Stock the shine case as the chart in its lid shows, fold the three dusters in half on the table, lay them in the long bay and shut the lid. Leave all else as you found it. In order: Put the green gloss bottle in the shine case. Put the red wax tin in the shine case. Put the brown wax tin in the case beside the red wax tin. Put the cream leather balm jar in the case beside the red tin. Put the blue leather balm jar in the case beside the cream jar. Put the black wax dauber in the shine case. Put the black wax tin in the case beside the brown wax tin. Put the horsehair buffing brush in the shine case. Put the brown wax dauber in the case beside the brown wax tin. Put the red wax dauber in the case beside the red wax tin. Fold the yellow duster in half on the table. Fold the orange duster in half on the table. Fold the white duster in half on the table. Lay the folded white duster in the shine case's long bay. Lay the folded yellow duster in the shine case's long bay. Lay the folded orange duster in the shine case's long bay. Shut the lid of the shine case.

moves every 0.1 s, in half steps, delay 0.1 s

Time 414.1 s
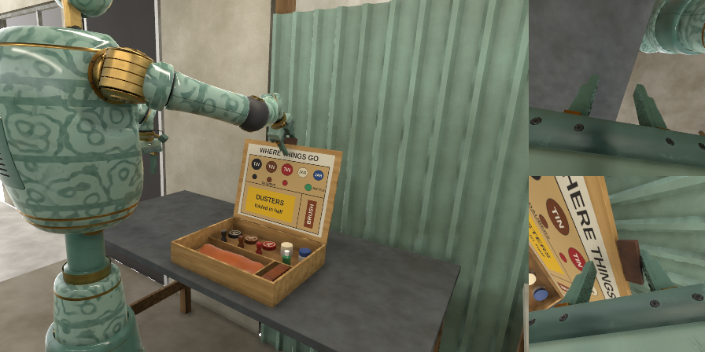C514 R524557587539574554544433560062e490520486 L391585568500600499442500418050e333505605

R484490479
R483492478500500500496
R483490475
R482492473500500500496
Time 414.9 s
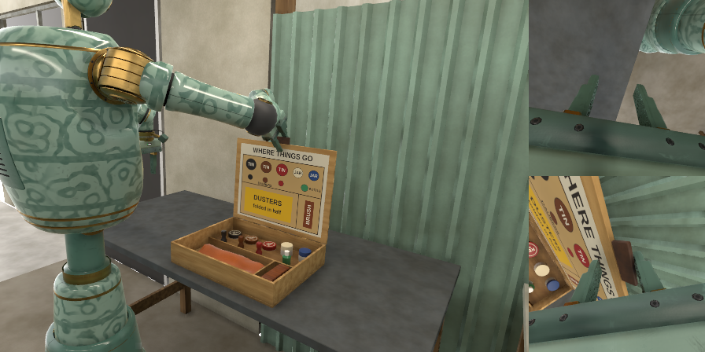C514 R516553577539574554544433560046e495521475 L391585568500600499442500418050e333505605

R480494475
R481496472
R481498472
R481498472498500501495e507494477
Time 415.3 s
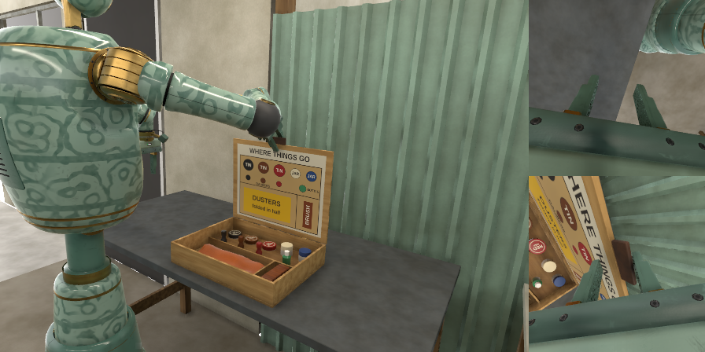C514 R512553571540574555543433560043e497521470 L391585568500600499442500418050e333505605

R479500473e507494477
R479500473500500500500
R479502473
R480502475500500500495
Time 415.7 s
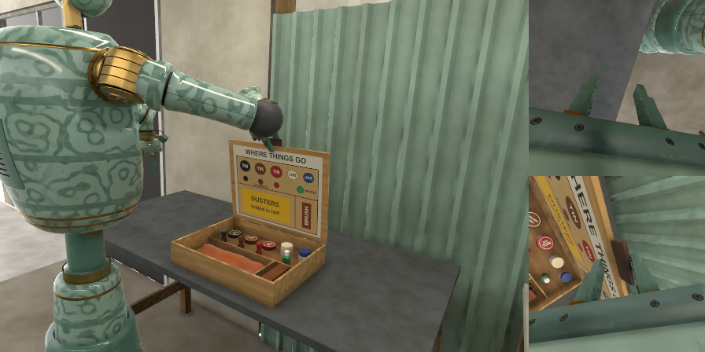C514 R508553565539574555544433560038e498521465 L391585568500600499442500418050e333505605

R481502472
R481504472
R483504475
R484504479
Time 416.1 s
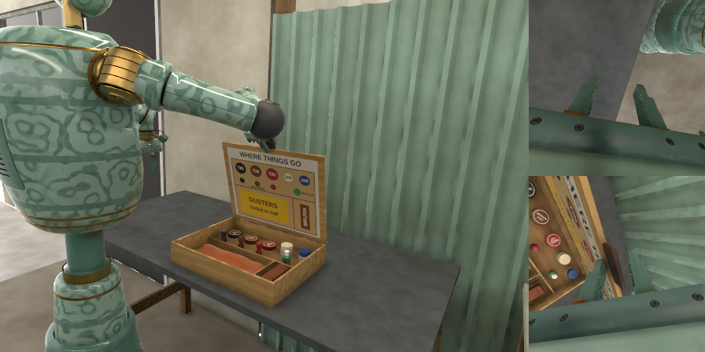C514 R504554559539574555544433560033e499521460 L391585568500600499442500418050e333505605

R488502484
R491502489500500500497
R495500494
hold
